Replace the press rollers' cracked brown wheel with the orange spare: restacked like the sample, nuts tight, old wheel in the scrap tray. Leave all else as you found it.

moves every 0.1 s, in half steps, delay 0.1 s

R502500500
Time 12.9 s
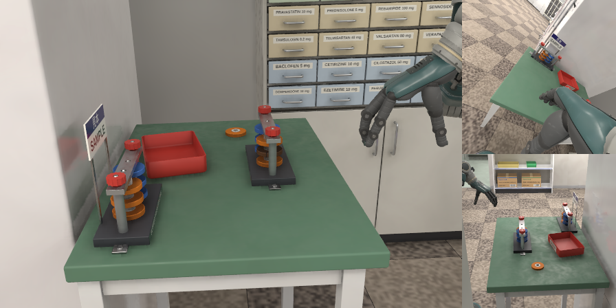C522 R570566428500600501401500511096t515488623i521606624m504606625r487607622l472604602e618564490

hold
Ri501500500r500489501l500498501
Ri502500500m501500500r500458494l502476507
Rm502500500r502437467l506446496
Rm502500500r503451448l507440468
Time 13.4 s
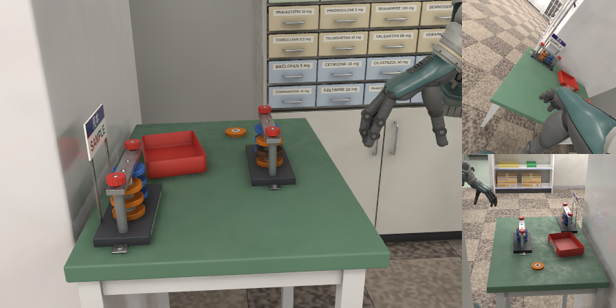C522 R570566428500600501401500511096t515488623i523605624m505606625r488560612l474575609e618564490

Ri501500500r502479458l505464455
Rl501490466
Rl500501485
Ri500498501r500501495
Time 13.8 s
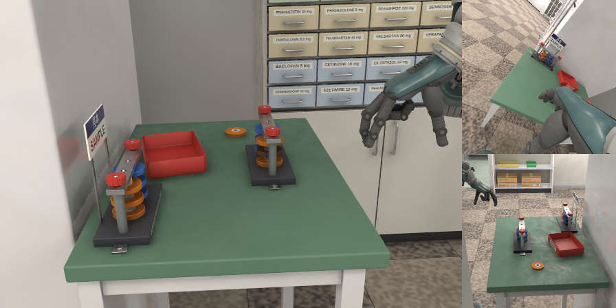C522 R570566428500600501401500511096t515488623i524605624m506606625r490539570l478538562e618564490

R500500500t500506501i500491501m500494500l500501497
R498500502t500511501i500486501m500488500
Rt500512501i500488500m500488500e490500505
Rt500513500i500490500m500488500l501500500
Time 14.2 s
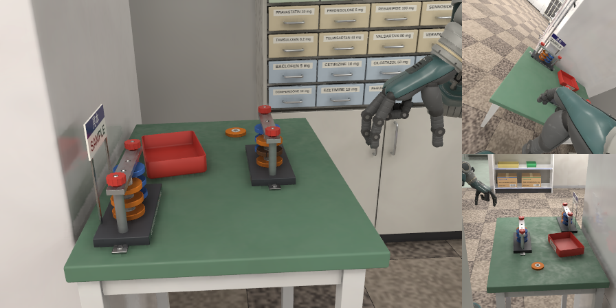C522 R570566428500600501401500511077t515500624i524590626m506594625r490540566l478539560e618564490

Rt500512500i500489500m500488500
Rt500513500i500489500m500488500
Rt500512500i500489500m500488500
Rt500509500i500495500m500495500
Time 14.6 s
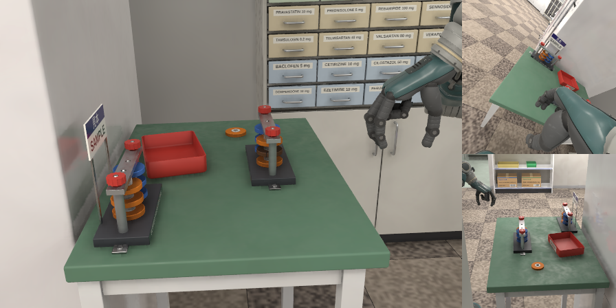C522 R570566428500600501401500511050t515514624i524578626m506580625r490540566l479539560e617564491

Rt500503500i500496500m500495500
Rt500502500m500496500
R498498500500500502500t500508499i500494499m500494499r500500499l500500499
R488496501497502508500t500501500i500500499m500499500r500500501l500499500
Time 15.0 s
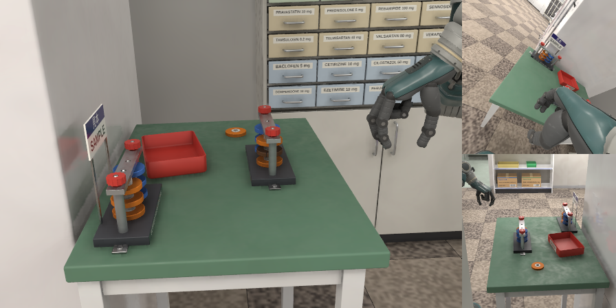C522 R570566428499600501401499511039t515520624i524573625m506574625r490540566l479539559e617564491

R476494500493506517500i500501500r500500501l500499500
R462490501492508525500t500497500l500500501e478500524
R450486502489508533500t500499500e467498533
R438478503485508541500r500500499e463498541
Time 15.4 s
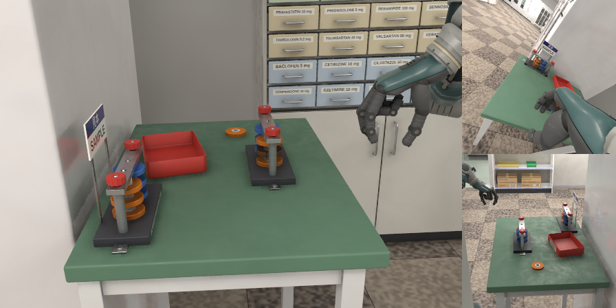C522 R561563428482598495403483517040t515519624i524574625m506575625r490540567l479539560e613564495

R432466504480508548500e460496548
R430454500476504554500l500500499e454492554
R430444498473496558500e451488562
R433436496471488563500e446482569
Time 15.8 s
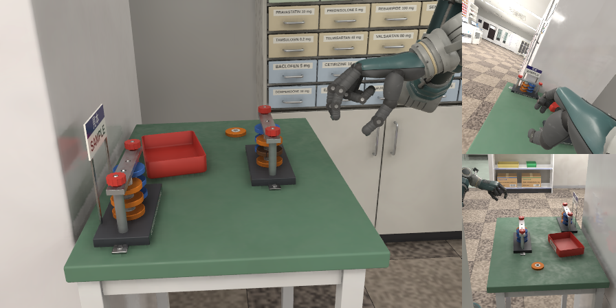C522 R542551428441577477420446525040t515519624i524574625m506575625r490540566l478539559e603562507

R443428493469480565500e442474575
R459424487469470563500e440466579
R476428482473458558500e441458583
R492438481480448552500e443450585
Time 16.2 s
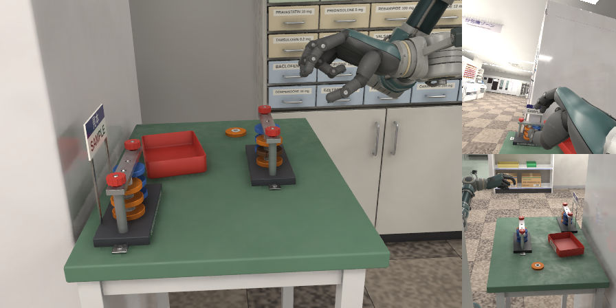C522 R533534424425538446444420522040t515519624i524574625m506575625r490540566l478539559e590555523

R506454481490442545500e447440587
R517474487501438536500
R521498492514436525500
R518522504525438514500
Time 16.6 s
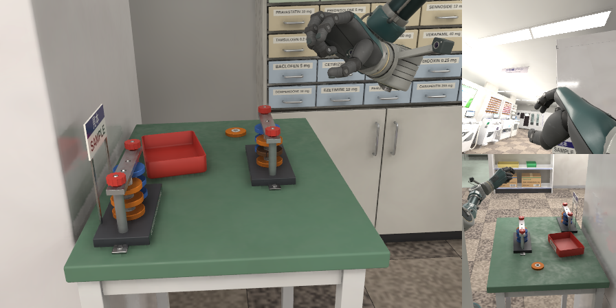C522 R537529421450525417460408496040t515519624i524574625m506575625r490540566l478539559e579541541

R512540519535446505500e476424576
R501554536544454498500e486424571
R492560553550462494500e492424567
R484562568553472490500e497424562
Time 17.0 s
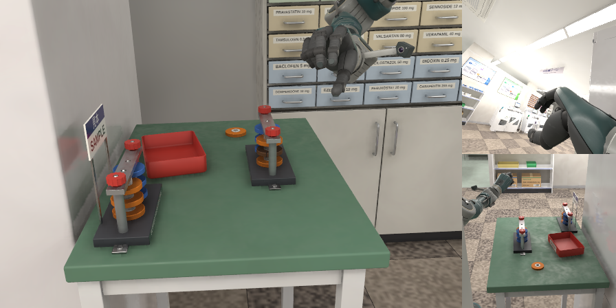C522 R537540428475549417466415460040t515519624i524574625m506575625r490540566l478539559e575525557

R475560582555482487500e503428556
R468554595557492485500e508430553
R467548605557500483500e512432547
R467538609553506484500
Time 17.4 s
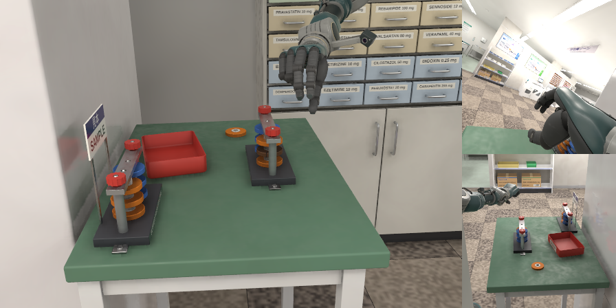C522 R530554450487581443462443427040t515519624i524574625m506575625r490540566l478539559e577510568

R469528613549510484500
R469520613545514484500
R473512609541516485500
R478504602537518487500
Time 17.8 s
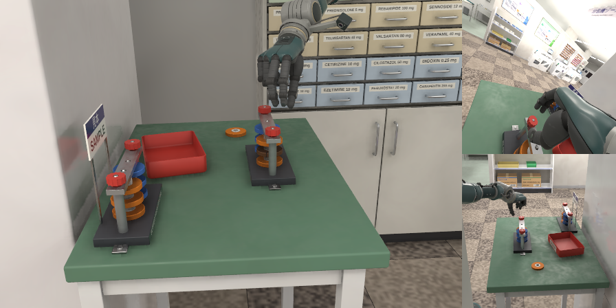C522 R523559477494596474449474418040t515519624i524574625m506575625r490540566l478539559e582499576

R482498592533520489500
R485496580527518492500
R489494565522516494500
R494494551516512495500
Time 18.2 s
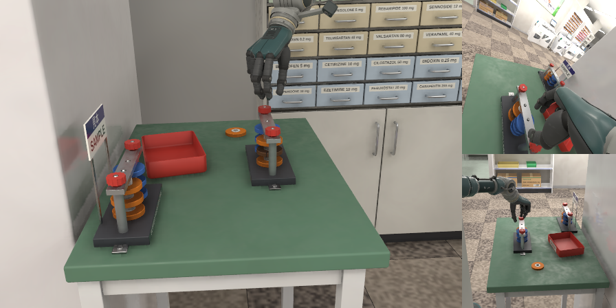C522 R519558498499600496436496423040t515519624i524574625m506575625r490540566l478539559e586494580

R497494534512508497500
R500498518508506497500
R500498504
hold
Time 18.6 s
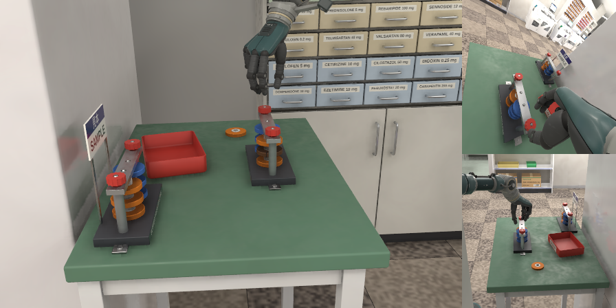C522 R519558502500600500433500426040t515519624i524574625m506575625r490540566l478539559e587492581

hold
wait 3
R503498494
R505498494
hold
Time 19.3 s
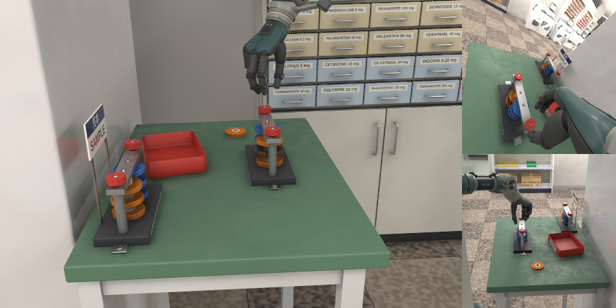C522 R519558501500600500433500426040t515519624i524574625m506575625r490540566l478539559e587492580

hold
hold
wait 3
R490526505
R483550511500502502500
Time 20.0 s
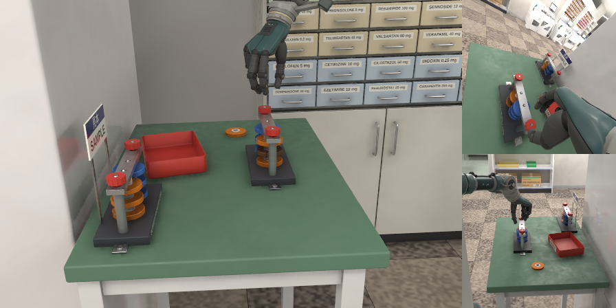C522 R519558501500600500433500426040t515519624i524574625m506575625r490540566l478539559e587493580

R487546507
R496526500
R504522498e496504496
R502524496
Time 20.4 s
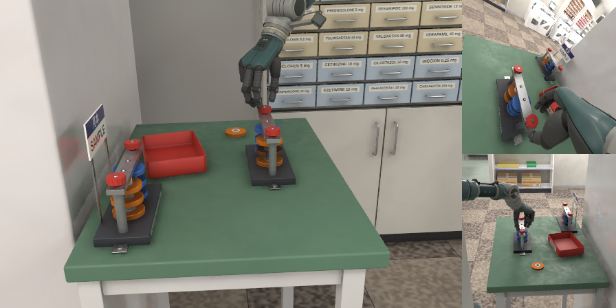C522 R516568503500600500433500426040t515519624i524574625m506575625r490540566l478539559e586496579

R489516493
R477506488
R469500487
R465498487t500502500
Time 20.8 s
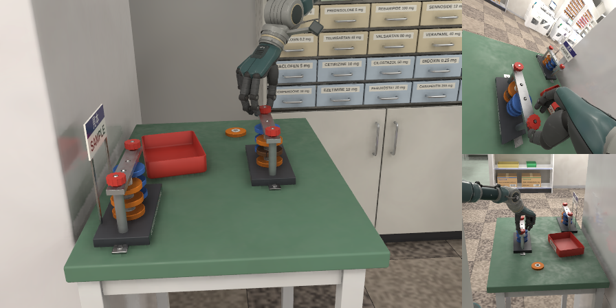C522 R513570502500600500432500426044t515516625i524574625m506575625r490540566l478539559e582497576

R468498477t500506500
R479498462t501509500
R500496456t503511500
R523496460t506510499
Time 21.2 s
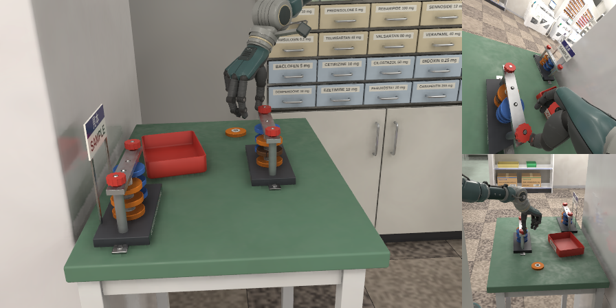C522 R507570496500600500433500426040t510519624i524574625m506575625r490540566l478539559e577498572

R540498479t507505499
R544500500t503500500
R534500521t500496501e526490522
R519500533t498495501
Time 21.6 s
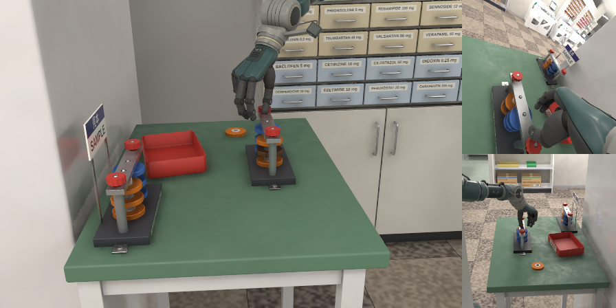C522 R514570495499600500433499426033t519526624i524574625m506575625r490540566l478539559e580498575

R499500536t496492501
R481500532t494491501
R465500519t490492500
R456500500t489498499
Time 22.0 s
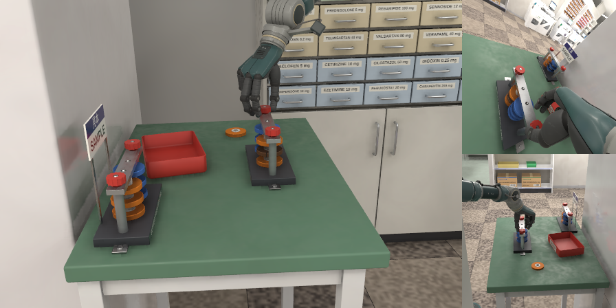C522 R513570501500600500432500426045t520514625i524574625m506575625r490540566l478539559e582497576

R464498475t492504499
R481496459t496507499
R504496457t500507500
R525496464t504508500
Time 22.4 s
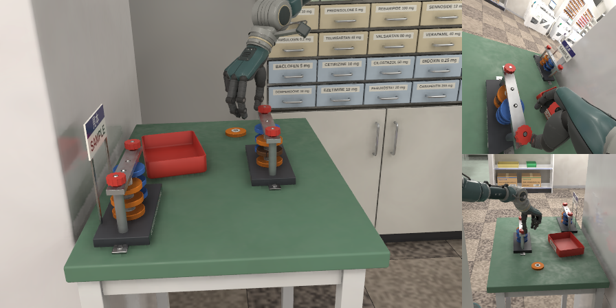C522 R507570497500600500432500426045t507514624i524574625m506575625r490540566l478539559e577498572

R539496481t508506501
R544500502t510501501
R536502523t509496501e526490522
R521504536t506492501
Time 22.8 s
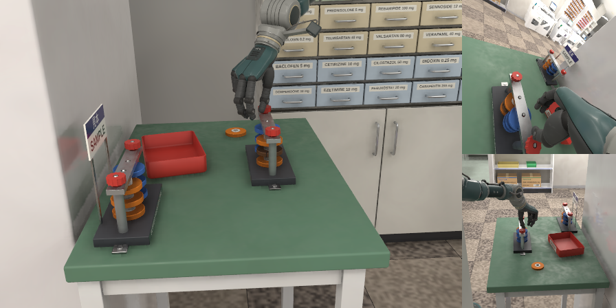C522 R514570495499600500433499426031t517529623i524574625m506575625r490540566l478539559e580498575

R499502538t501489502
R481502532t496489501
R465502517t492491501
R458500498t490497500
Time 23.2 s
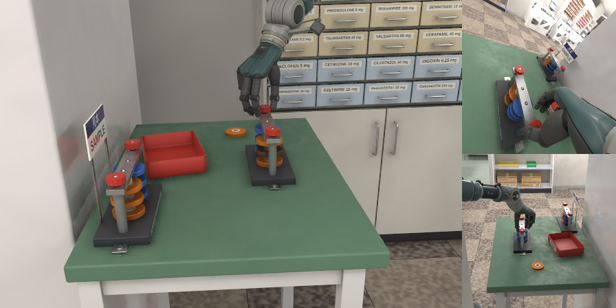C522 R513570501500600500432500426045t523515625i524574625m506575625r490540566l478539559e582497576

R466498475t490504500
R481498459t494509499
R504496455t499512499
R527496464t504512500
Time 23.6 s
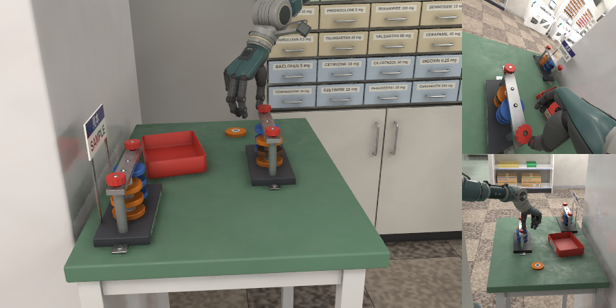C522 R507570496500600500433500426045t506515624i524574625m506575625r490540566l478539559e576498572

R541498483t508509500
R545500504t509503501
R536502523t508497501
R519502537t506493502
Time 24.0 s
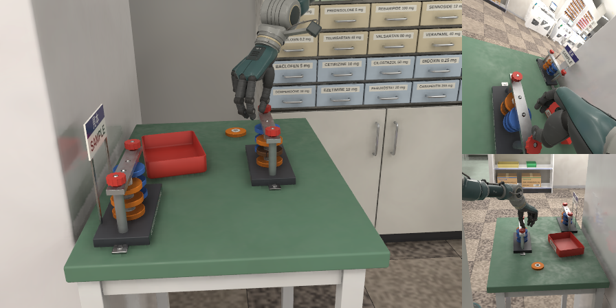C522 R514569495499600500433499426029t517530623i524574625m506575625r490540566l478539559e580498575

R497504538t501489502e515490513
R477504532t496488502e500490502
R463502515t492489501e485494491
R456502498t490495500
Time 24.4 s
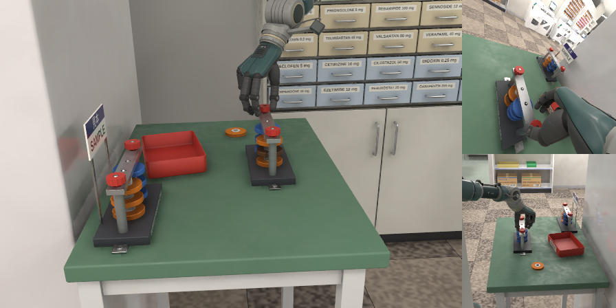C522 R513570501500600500432500426044t526515625i524574625m506575625r490540566l478539559e581496576

R466500475t488504499
R483496459t491511499
R506494455t496515499
R527496464t503515500
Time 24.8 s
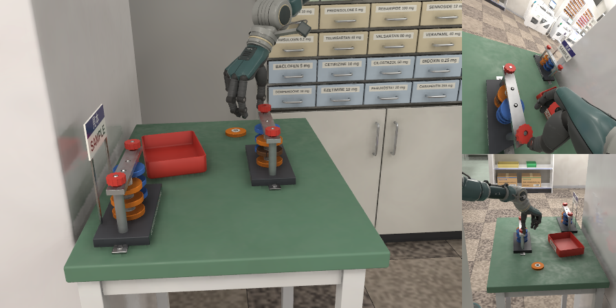C522 R507570497500600500433500426049t506511624i524574625m506575625r490540566l478539559e576497572

R543498482t508511500
R547500506t510504501
R534502525t509498501
R517504537t506493502
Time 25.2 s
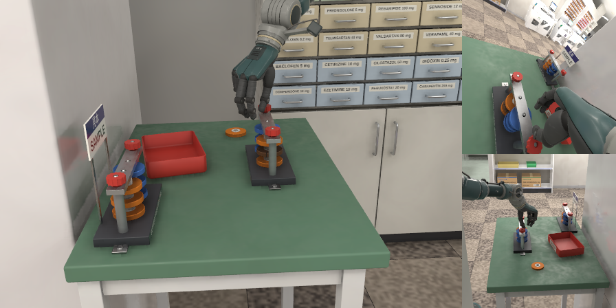C522 R514569494499600500433499426029t514531622i524574625m506575625r490540566l478539559e580497575

R495504539t502488502
R475504532t497486502
R461504515t491487502
R456502500t486491501e474498482
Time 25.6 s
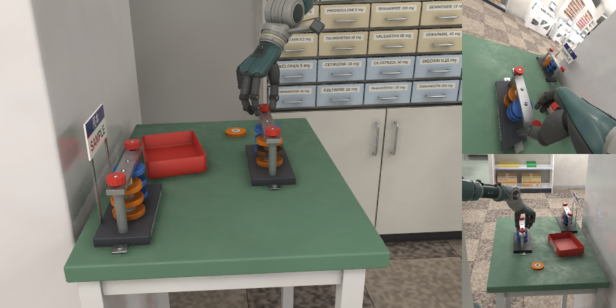C522 R513569500500600500432500426042t530518624i524574625m506575625r490540566l478539559e581497576

R464500479t484502500e470498478
R481498459t487511499e472500478
R506496455t494515499
R529496463t502515500
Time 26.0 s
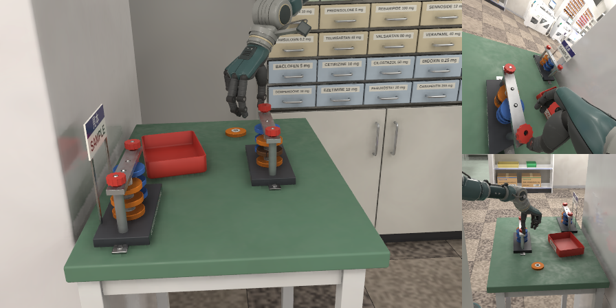C522 R507570497500600500432500426050t506509624i524574625m506575625r490540566l478539559e576496572

R543496484t508512500
R547500506t512505501
R532502527t509498501
R513504539t505494502
